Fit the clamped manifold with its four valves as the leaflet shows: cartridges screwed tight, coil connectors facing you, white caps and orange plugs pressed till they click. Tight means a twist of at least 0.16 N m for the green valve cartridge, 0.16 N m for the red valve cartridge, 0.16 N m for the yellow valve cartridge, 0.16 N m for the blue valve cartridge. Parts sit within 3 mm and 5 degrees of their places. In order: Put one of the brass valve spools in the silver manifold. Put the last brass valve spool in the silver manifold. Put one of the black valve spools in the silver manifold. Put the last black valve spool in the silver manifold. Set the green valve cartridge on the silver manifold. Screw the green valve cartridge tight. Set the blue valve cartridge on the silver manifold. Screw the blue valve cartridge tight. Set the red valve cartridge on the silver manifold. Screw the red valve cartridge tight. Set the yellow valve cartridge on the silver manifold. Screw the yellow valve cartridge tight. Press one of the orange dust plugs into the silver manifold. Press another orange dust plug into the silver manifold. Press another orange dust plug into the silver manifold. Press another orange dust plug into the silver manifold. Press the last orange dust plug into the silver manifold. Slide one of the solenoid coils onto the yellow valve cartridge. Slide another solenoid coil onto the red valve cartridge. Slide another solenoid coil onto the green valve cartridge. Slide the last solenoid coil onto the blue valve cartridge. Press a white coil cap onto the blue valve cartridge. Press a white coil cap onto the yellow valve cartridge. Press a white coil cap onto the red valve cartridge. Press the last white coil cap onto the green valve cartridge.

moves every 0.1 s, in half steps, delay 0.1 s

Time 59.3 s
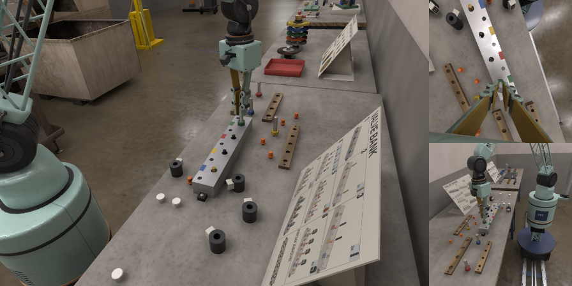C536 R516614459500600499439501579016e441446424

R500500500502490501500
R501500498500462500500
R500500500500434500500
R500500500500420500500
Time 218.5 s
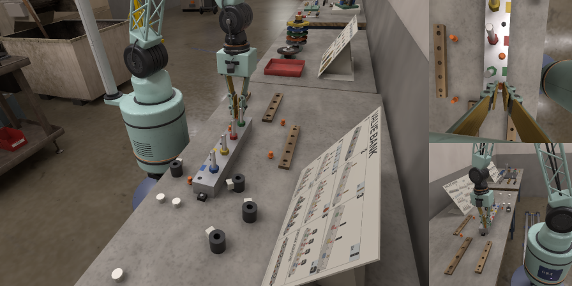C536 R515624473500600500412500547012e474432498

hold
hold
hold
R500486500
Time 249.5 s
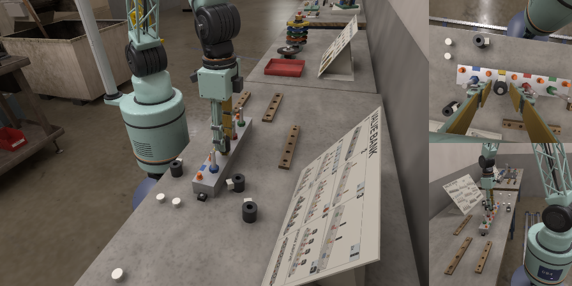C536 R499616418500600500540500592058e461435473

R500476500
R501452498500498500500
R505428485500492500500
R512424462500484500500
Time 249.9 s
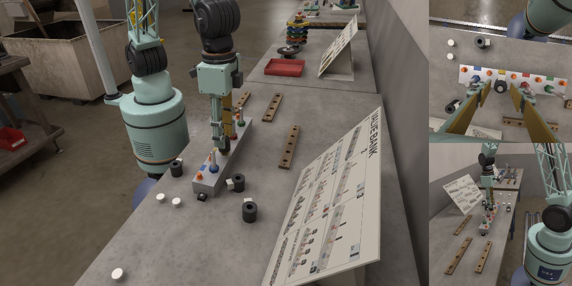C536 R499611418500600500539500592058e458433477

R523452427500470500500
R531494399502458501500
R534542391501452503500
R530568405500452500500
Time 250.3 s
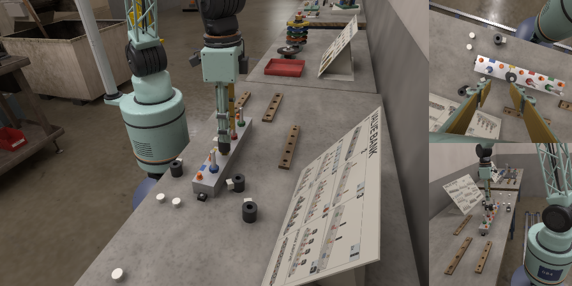C536 R503601405500600500520500598058e457433475

R520584435496458499500
R512586460496464499500
R505568485494474498500
R502548494494486498500
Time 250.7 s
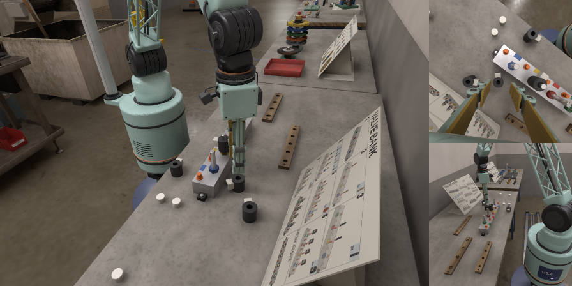C536 R507617390499600502489498599058e467444456

R500524500497494497500
hold
R498502499498500499500
hold
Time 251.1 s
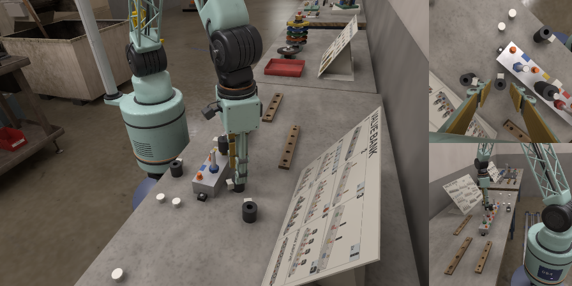C536 R508623390500600501482499598058e469447452

hold
R500522500
R500544500
R503550499
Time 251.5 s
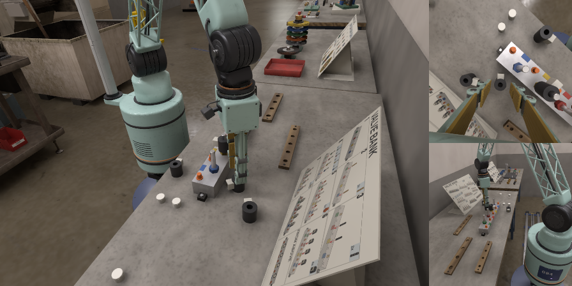C536 R508624390500600500483500598058e469447452

R500532500
R500516500
hold
hold
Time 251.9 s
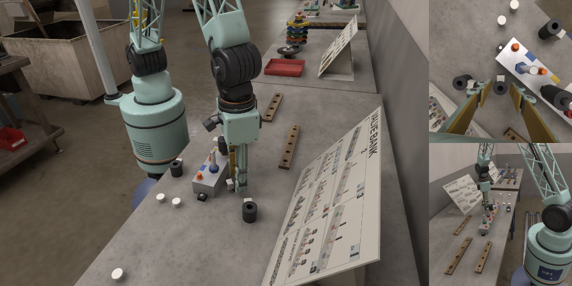C536 R508632390500600500483500598058e472451447

hold
R500500500500500500460
R500500500500500500460
R501500498500500500460
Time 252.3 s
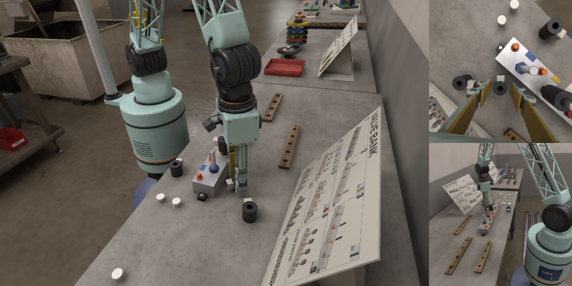C536 R508632390500600500483500598056e472451447

R500500500500500500460
R500500500500500500461
hold
R500496500
R500474500500504500500
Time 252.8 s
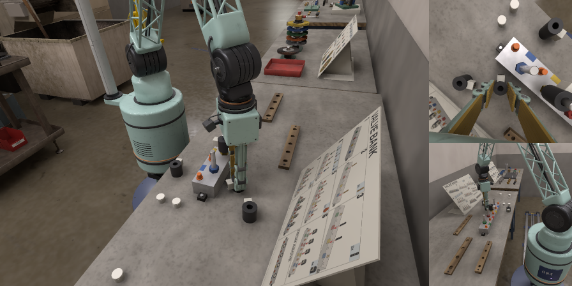C536 R508632390500600500483500598039e472451447

R501446504500508500500
R500412513500518500500
R501392525500526500500
R497386549502532501500
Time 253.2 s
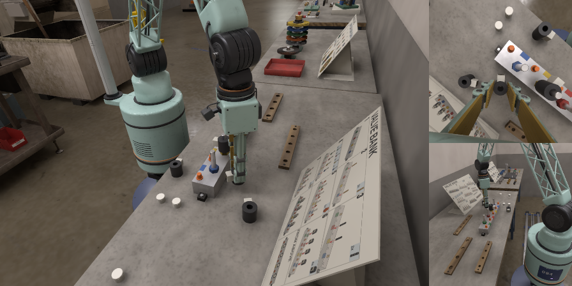C536 R508622390500600499489501599039e468446454

R499396571502536501500
R498418594502538501500
R499436611504538501500
R497460623504536501500
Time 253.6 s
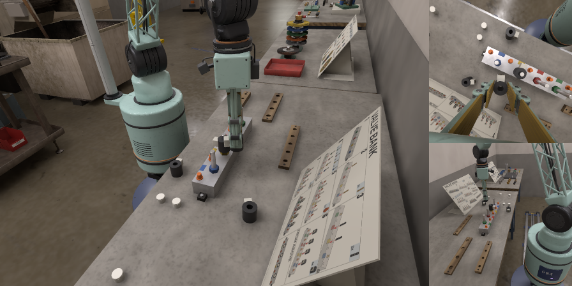C536 R508601404501600498515502599039e459433475

R498476627506536502500
R497494618506532500500
R498506600506526500500
R499518569506516500500
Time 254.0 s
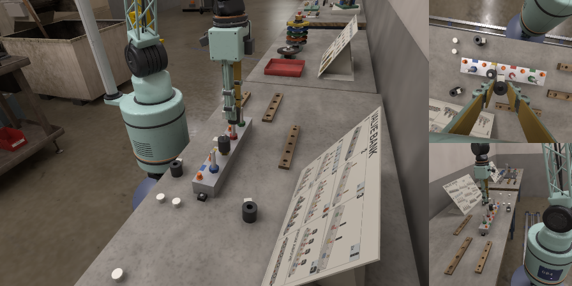C536 R508595432500600497542503591039e452426496

R501524538506510500500
R500520515
hold
hold
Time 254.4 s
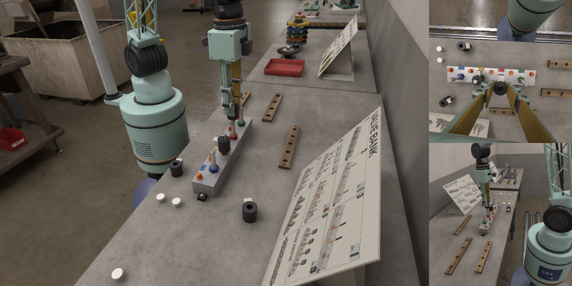C536 R508599439500600500547500588039e453426496

hold
R500506500
R498510499500498500500
R500516500
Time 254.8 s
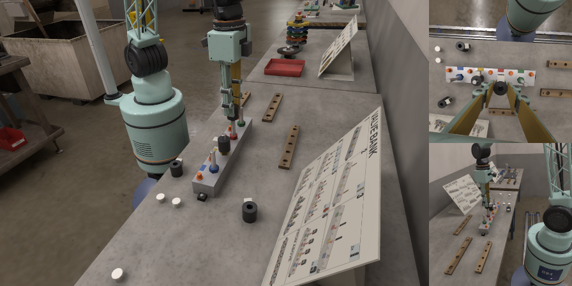C536 R508599439500600500547500588039e454426496

R499520502
R500538500
R500554500
R500560500
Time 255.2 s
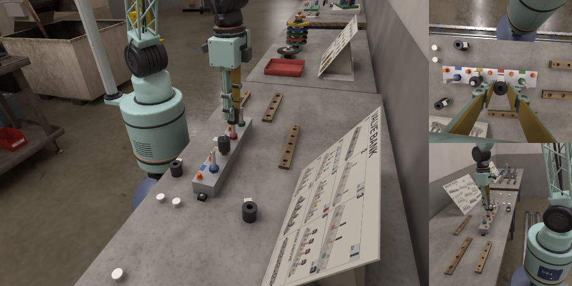C536 R508604439500600500546500589039e457428492

R500552500
R498534499
R500518500
hold
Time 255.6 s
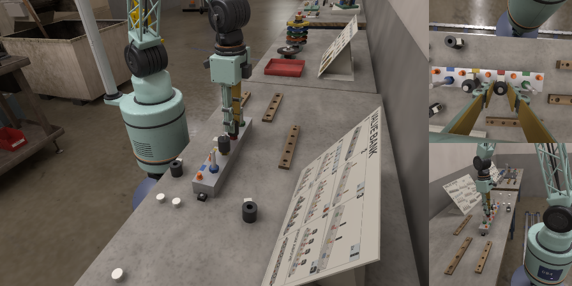C536 R508616439500600500546500589039e464432485

hold
R499500502
hold
hold
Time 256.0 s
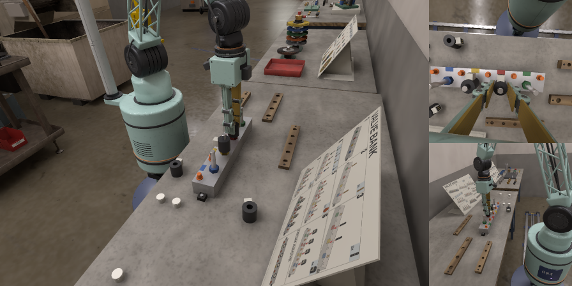C536 R508616439500600500546500589039e464432485

hold
R498500499500500500519
hold
R500500500
hold
